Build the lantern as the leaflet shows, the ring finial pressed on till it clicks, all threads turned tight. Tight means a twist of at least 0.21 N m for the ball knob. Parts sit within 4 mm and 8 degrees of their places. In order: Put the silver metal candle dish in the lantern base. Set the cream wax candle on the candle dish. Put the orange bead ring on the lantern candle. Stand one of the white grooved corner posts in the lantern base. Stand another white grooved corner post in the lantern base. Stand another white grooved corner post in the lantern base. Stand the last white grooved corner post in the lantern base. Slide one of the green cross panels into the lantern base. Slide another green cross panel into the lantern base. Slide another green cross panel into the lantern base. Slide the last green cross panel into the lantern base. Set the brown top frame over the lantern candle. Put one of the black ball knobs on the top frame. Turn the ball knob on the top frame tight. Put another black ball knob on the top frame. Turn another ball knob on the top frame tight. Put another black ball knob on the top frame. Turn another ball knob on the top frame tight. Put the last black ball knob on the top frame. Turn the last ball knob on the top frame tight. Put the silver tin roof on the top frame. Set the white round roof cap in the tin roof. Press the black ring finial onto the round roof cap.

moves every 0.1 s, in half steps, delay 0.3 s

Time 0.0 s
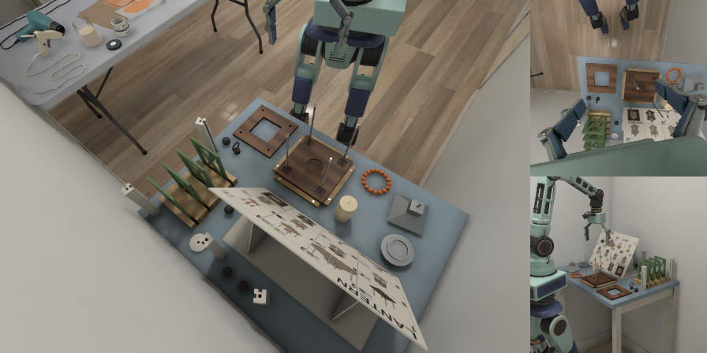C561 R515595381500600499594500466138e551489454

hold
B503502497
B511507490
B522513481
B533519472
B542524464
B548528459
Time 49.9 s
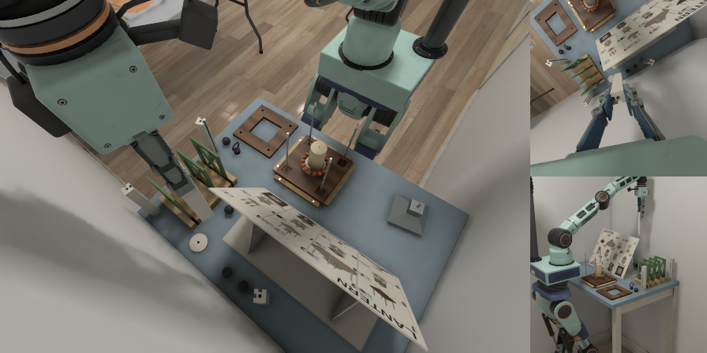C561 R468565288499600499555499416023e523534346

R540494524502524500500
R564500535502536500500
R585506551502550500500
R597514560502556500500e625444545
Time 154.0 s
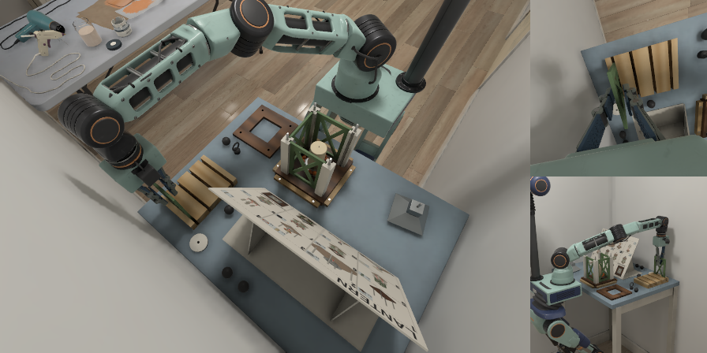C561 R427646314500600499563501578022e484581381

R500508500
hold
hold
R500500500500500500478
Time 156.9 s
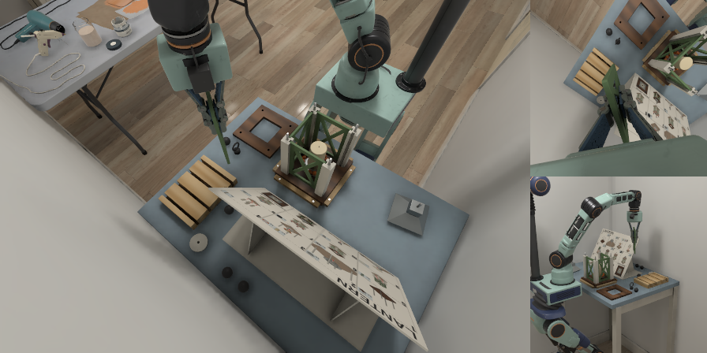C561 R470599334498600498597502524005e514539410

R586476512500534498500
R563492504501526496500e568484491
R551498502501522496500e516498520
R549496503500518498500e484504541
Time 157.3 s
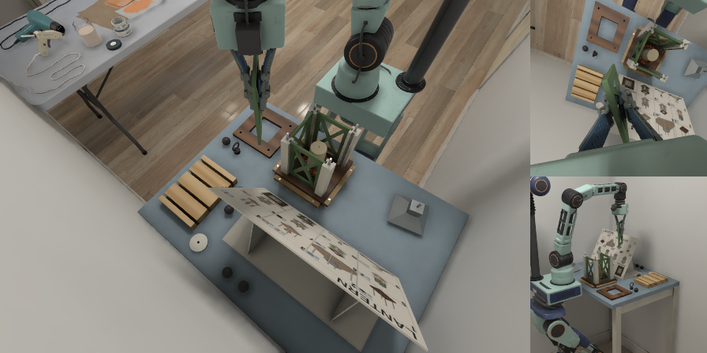C561 R494588338498600498600502492005e547526410

R563496502500524500500e478506548
R591500499500536500500e493504546
R608504494500542500500
R615510490500542498500
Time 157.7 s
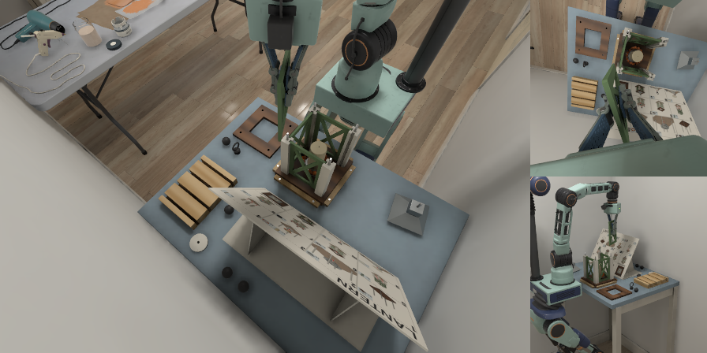C561 R506588338499600499597501475005e546526417

R602524487501538496500
R581544486500532498500
R556558488499522498500
R530564493499512498500
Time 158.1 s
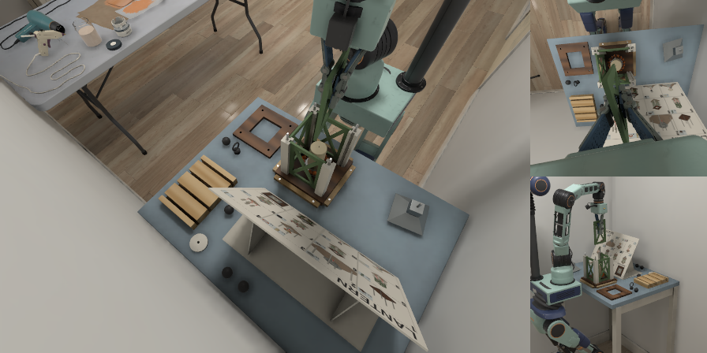C561 R530590337499600499584501446005e548526423

R513558499e496502499
R504544499
R500522500
hold
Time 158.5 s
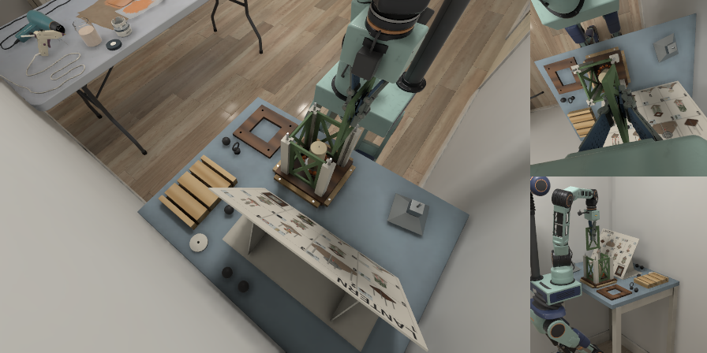C561 R538604335499600499578500437005e549526423

hold
R500500500
hold
hold
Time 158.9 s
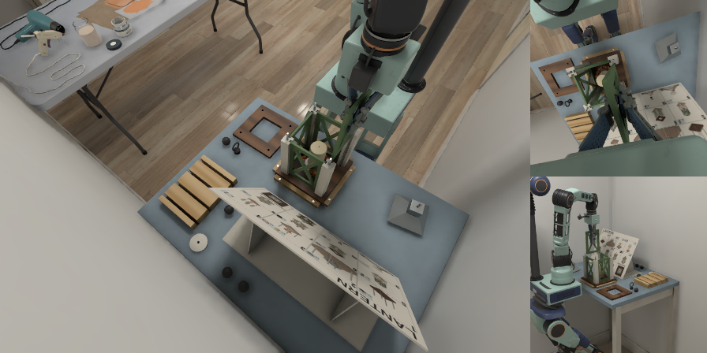C561 R538607335500600499578500438005e549526423

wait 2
R496506501496500489500
R491510502492502480500
R491508502493502484500
R498506501
R498504501
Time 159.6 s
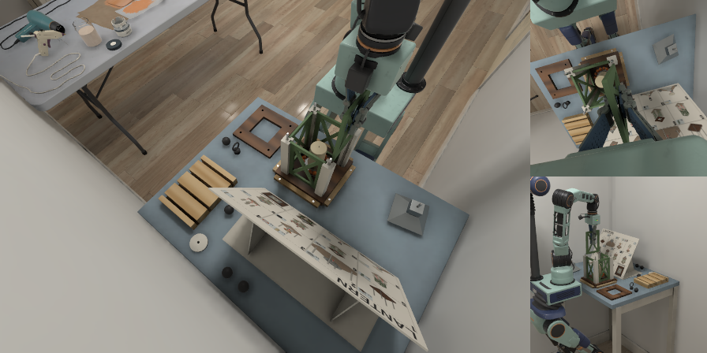C561 R537608335505600497578495438005e549527423

R493502504
R494504501500502500500
R499504494500504500500
R503502495500504502500
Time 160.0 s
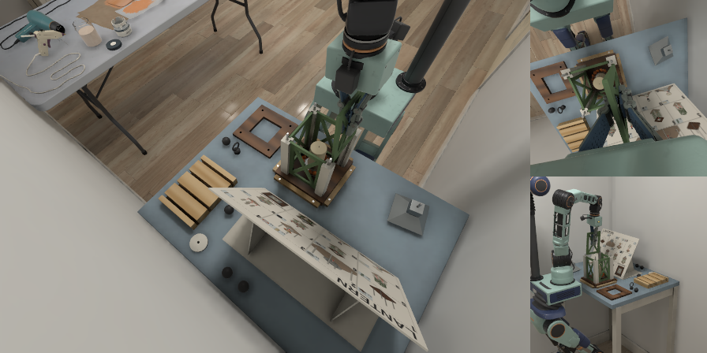C561 R536609336509599495577490437005e548527425

R502502499497500503500
R498502501495494503500
R495502503498492501500
R498504500501494504500
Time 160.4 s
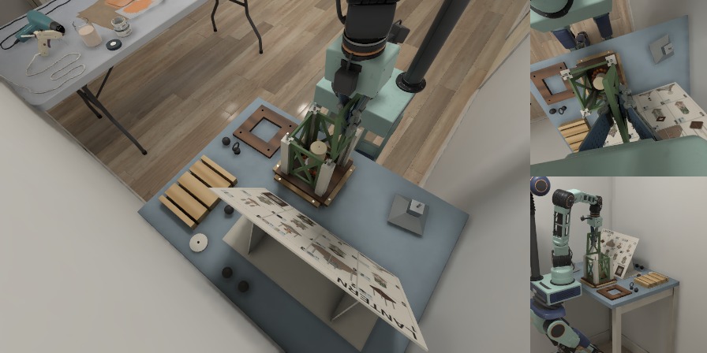C561 R536609335508599495576490436005e548527424

R502504499502498509500
R509504496506502512500
R509504496507504514500
R509502496
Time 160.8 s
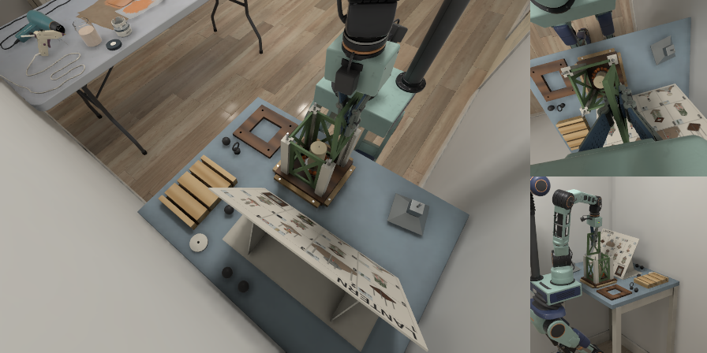C561 R536610335506600495579493439005e548527425

hold
hold
hold
R500514500
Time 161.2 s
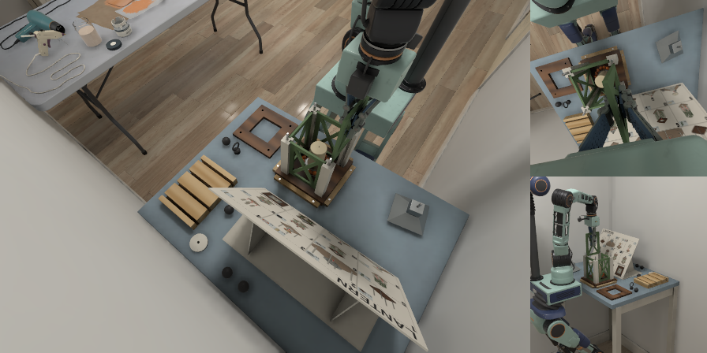C561 R538610335499600498578500437005e550526422

R500532500
R500554500
R500572500
R500582500
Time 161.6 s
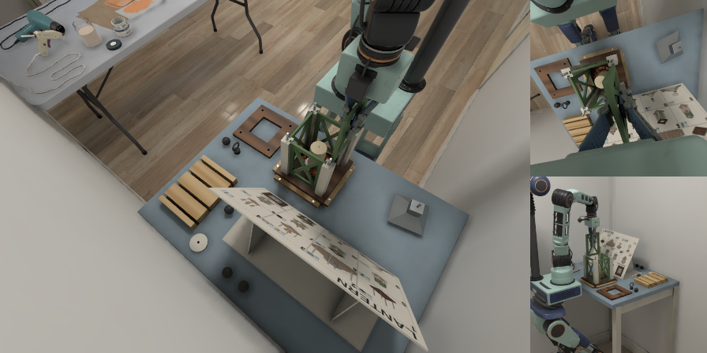C561 R538614335500600498578499437005e550526421

R500584500
R500582502
R500580502
R500566500
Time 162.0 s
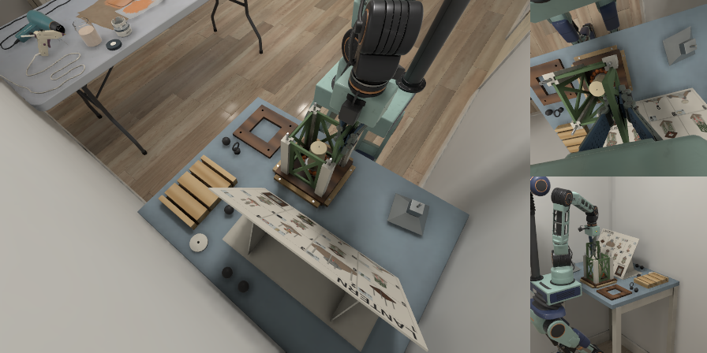C561 R538631335500600499578500437005e554525414

R500550500
R500530500
R500514500
R500504500
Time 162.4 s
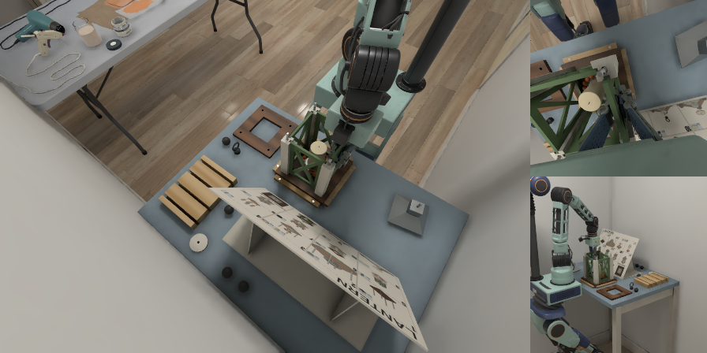C561 R538646335499600499578500437005e559525404

hold
hold
R500500500500500500512
hold
hold
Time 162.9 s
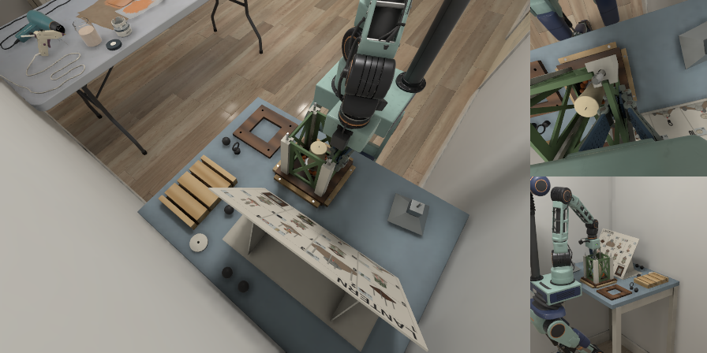C561 R537648335499600498578499437005e560525403

hold
hold
hold
R500488500
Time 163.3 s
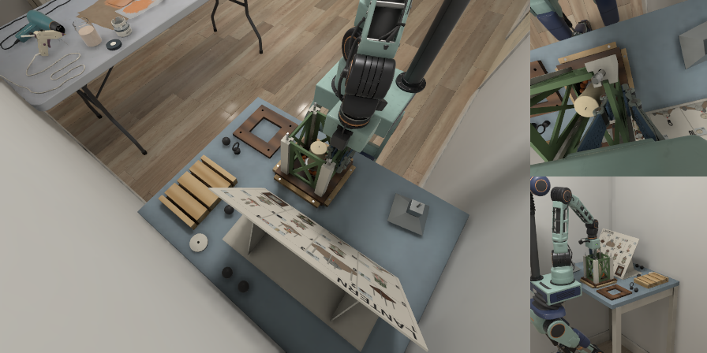C561 R537648335499600498578499437018e560525403

R500470500
R500444500
R498420500e464502557
R496402501e461506561
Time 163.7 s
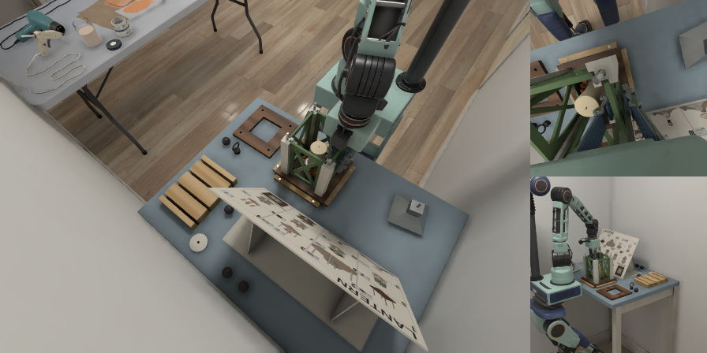C561 R537647335499600498578500437018e559525404

R492394506502500500500e466508558
R481406520e471510555
R465428535502500500540
R442456554502500500540
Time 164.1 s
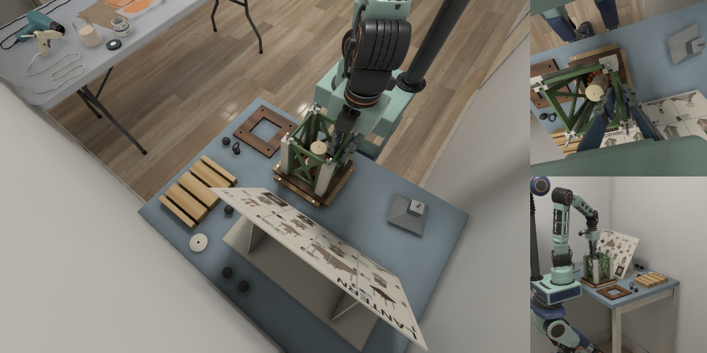C561 R537630335499600498578499437018e552525416

R426478569502500500540
R418492579502500500540e478524567
R415498583e481526565
R415502585e488524561
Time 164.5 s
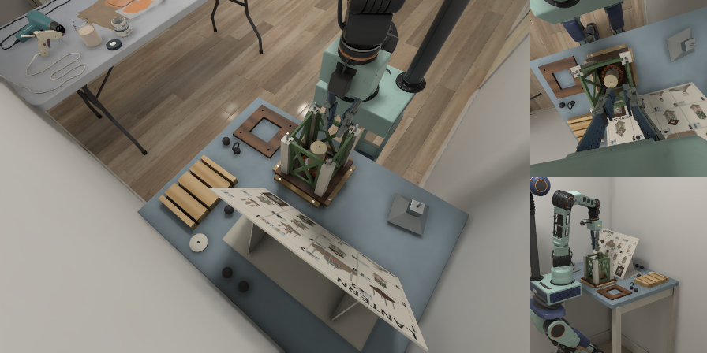C561 R527614344499600498578500437032e545529433

R415506583502500500500e492524552
R418518579e494522544
R423532575502500500500e494518534
R431554566e492516525
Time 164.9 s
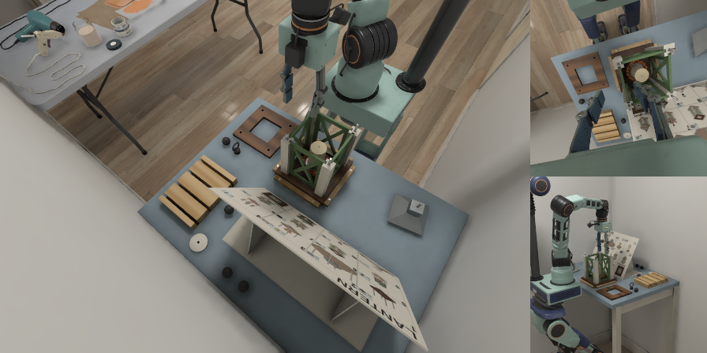C561 R509613363499600498578499437066e542535447

R438574562e488514518
R444586555e481512512
R447592549e475514509
R450596546e468516507
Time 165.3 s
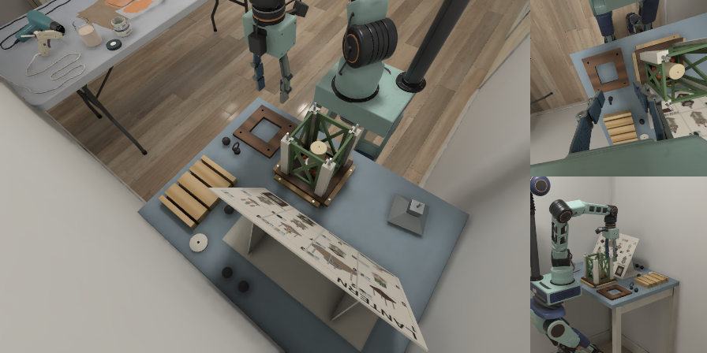C561 R493622378500600498578499437066e539539453

R455596543e464520506
R466588533e462520504
R478576524500500502500
R489552512
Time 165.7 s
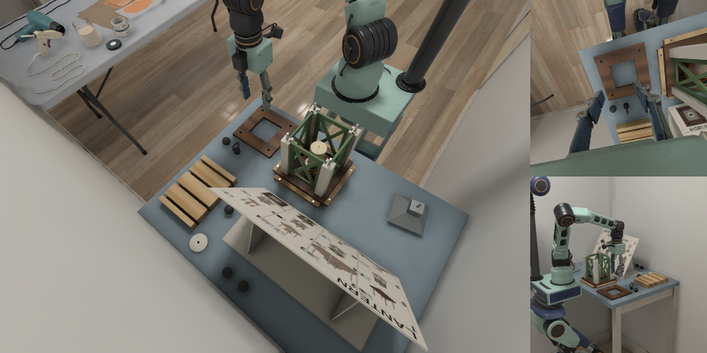C561 R483640388500600499578499437066e534542455

R497532503
R500514500
hold
hold
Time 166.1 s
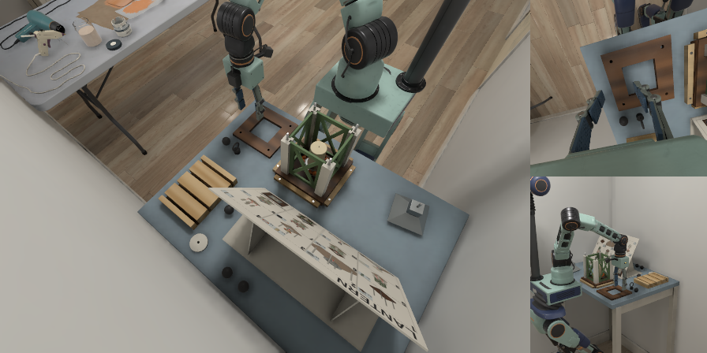C561 R477657394500600499578499437066e526547456

R500500500
hold
hold
R500512500
R500526502
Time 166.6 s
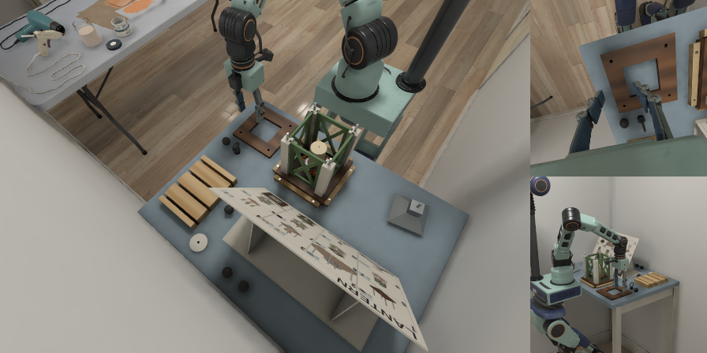C561 R477658394499600499578500437066e526547455

R500538500
R500542500
R500532500
R500518500
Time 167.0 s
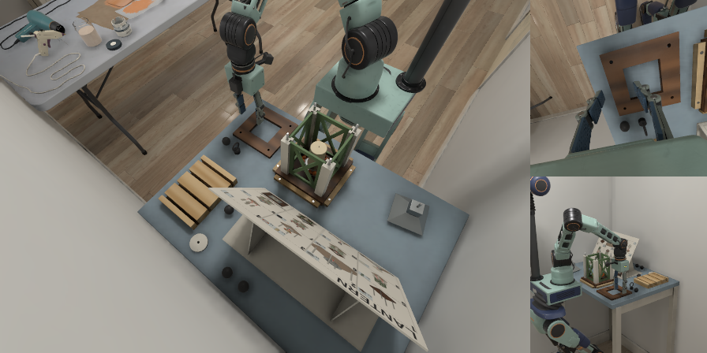C561 R477663394499600499578500437066e523548455

R500508500
hold
hold
R500500500500500500462
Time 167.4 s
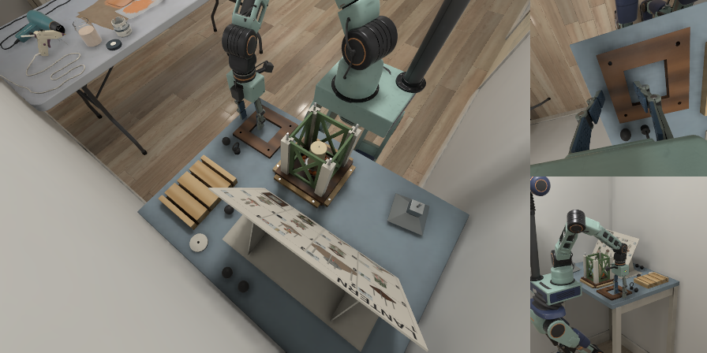C561 R477668394499600499578500437066e520549454

hold
hold
hold
hold
hold
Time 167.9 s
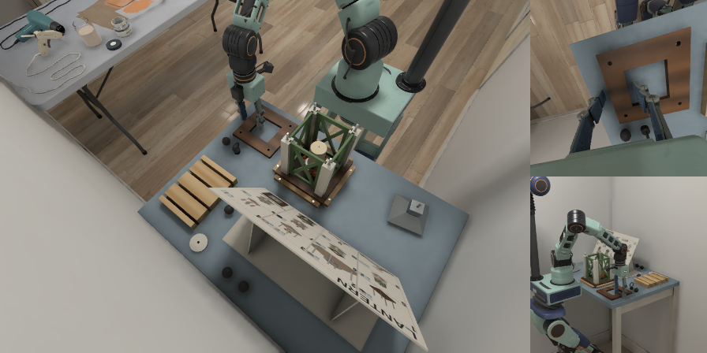C561 R477668394499600499578500437057e520549454

hold
hold
R500486500
R500470498
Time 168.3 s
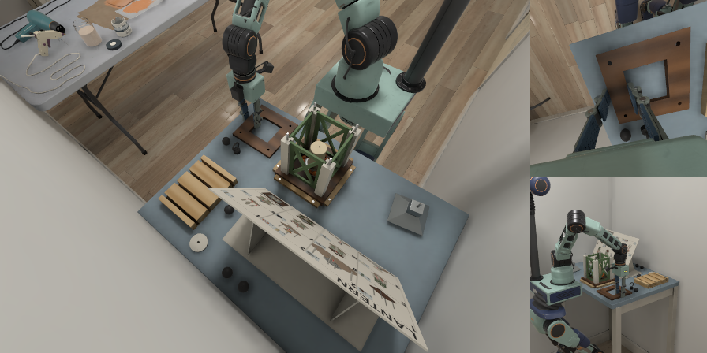C561 R477668394499600499578500437039e520549454

R505444495
R508420494500500498500
R511398488e549476503
R514386485e550480505
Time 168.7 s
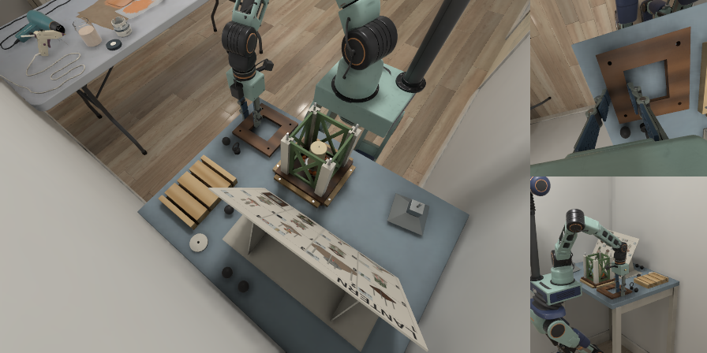C561 R477664394499600499578500437039e524547454

R516384483e547482503
R519384480e539486499
R522386476e530486495
R525392471e523488491
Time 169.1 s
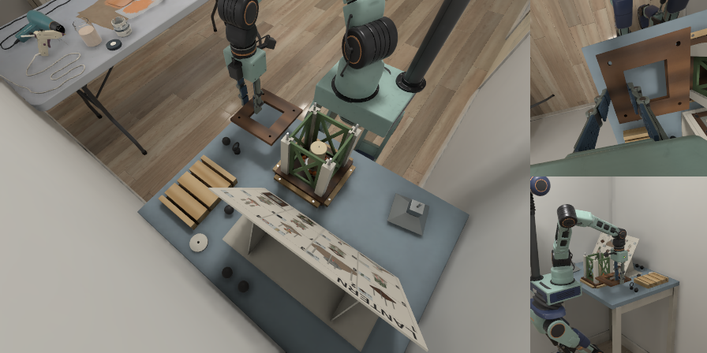C561 R480641391499600499578500437039e536542455

R539412458e516486483
R552436444e512484476
R566462429500502500500e509480469
R574484419e506478464
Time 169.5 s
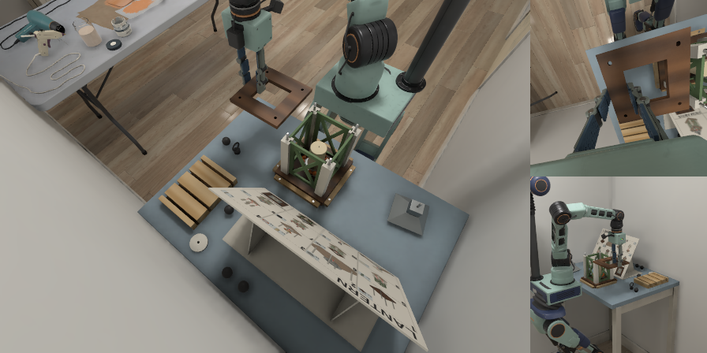C561 R484619386499600499578500437039e541539454

R579498416e504478458
R577506417e505480454
R563514431e504484458
R550520446e502488466
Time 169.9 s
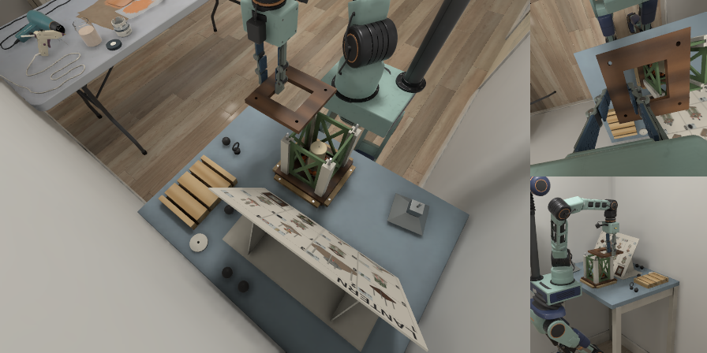C561 R500610369499600500577501437039e544534445

R530520468
R514516485
R503508495
hold
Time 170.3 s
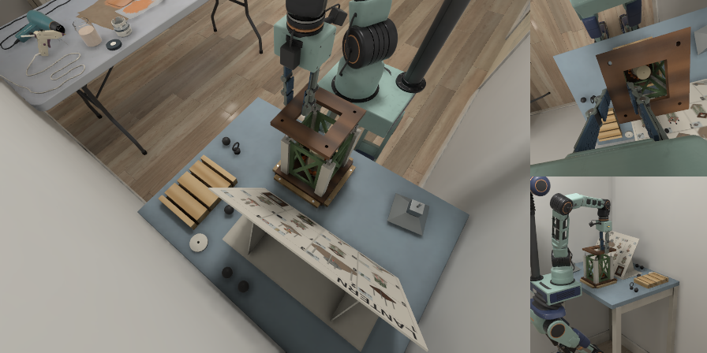C561 R513614355499600500577501437039e545531436

hold
hold
hold
R500500500
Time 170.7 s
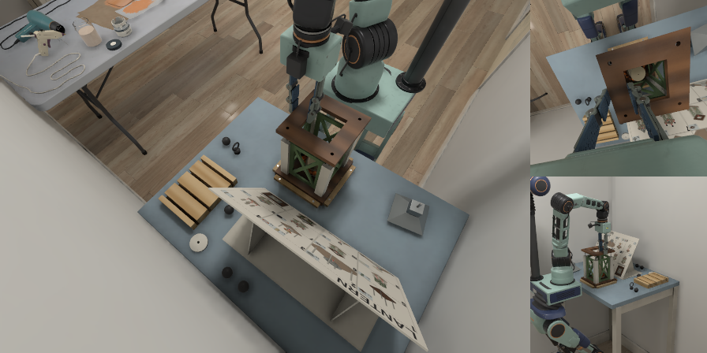C561 R514615354499600499577500437039e545530436

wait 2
R500504500
R500506500498500500500
R500508500
R500506500
R500506500
R500506500
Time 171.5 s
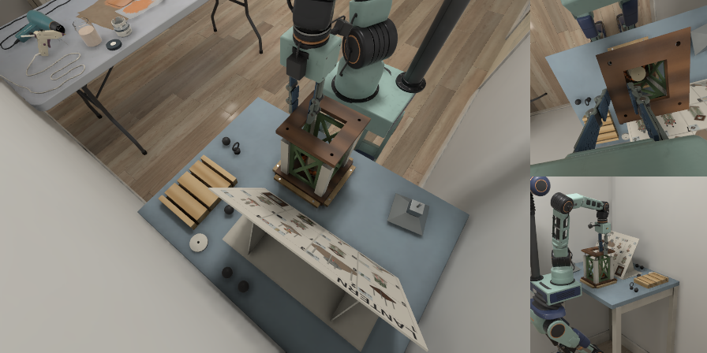C561 R514616354499600498577499437039e545530436

R500506500
R500504500
hold
hold
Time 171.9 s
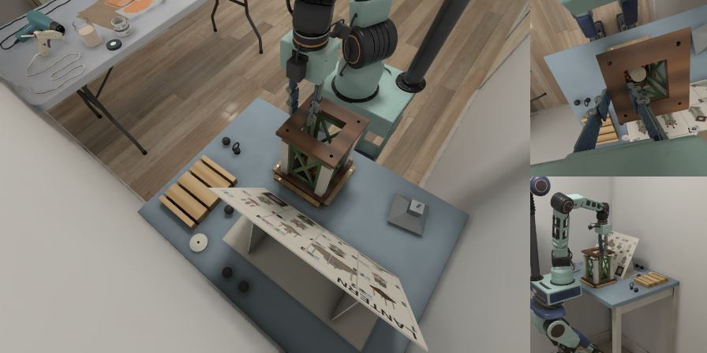C561 R514618354499600498577499437039e545530436

R502506500
R502512500
R500518500
R498522500
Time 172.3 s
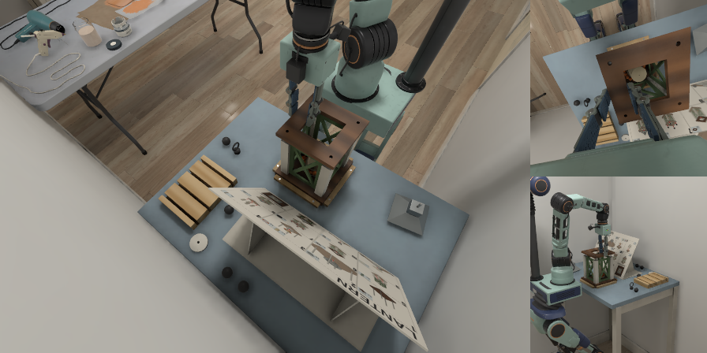C561 R514618354499600498577499437039e545530436

R500518500
R500510500
R500504500
hold
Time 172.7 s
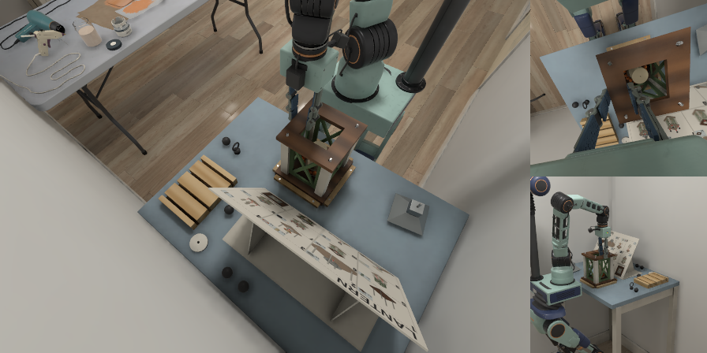C561 R514623354499600498577499437039e546530434

hold
R500502500500500500515
hold
hold
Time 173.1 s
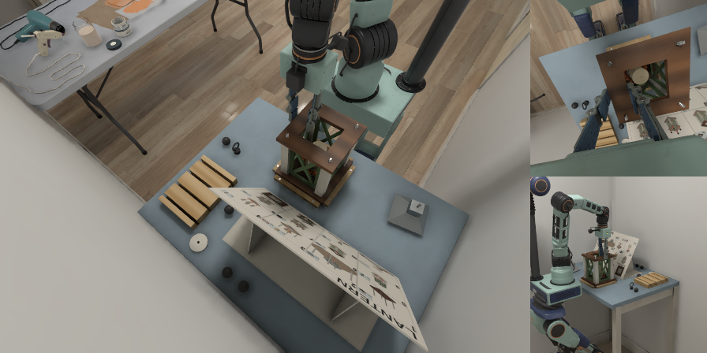C561 R514623354500600498577499437039e546530434

hold
hold
hold
R497490497500496502500
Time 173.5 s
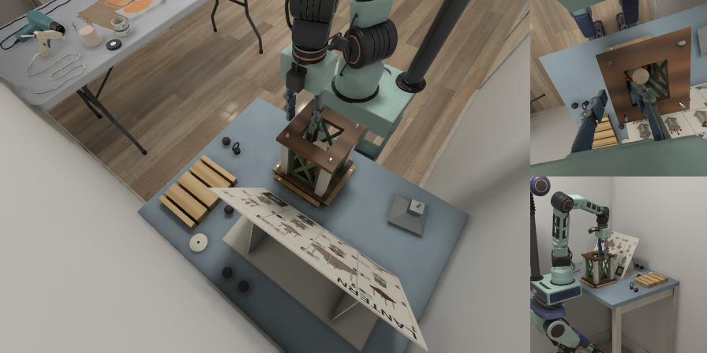C561 R514624354500600499577499437054e546529434

R489478493498492501500
R474466480496482501500e486500497
R455458465493468503494e479498483
R434462448491452504500e475496465
R422472439489440504500e471498450
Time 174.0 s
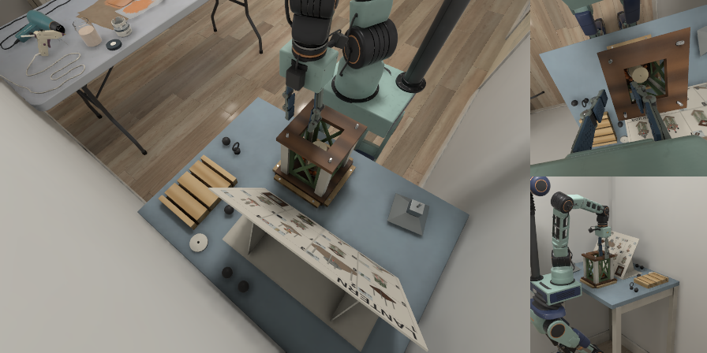C561 R512620353499600497580499440054e544530434

R418488436489438504500e463500448
R422500439486442505500e437514463
R420510438485442503500e395538484
R413520433484436500500
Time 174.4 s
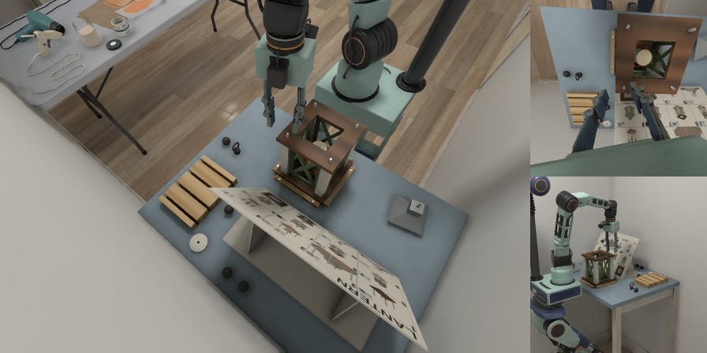C561 R498613341499599490597498475048e537529424

R410532430484434498500
R415540431484436498500
R427556442486444499500
R443576456490458500500
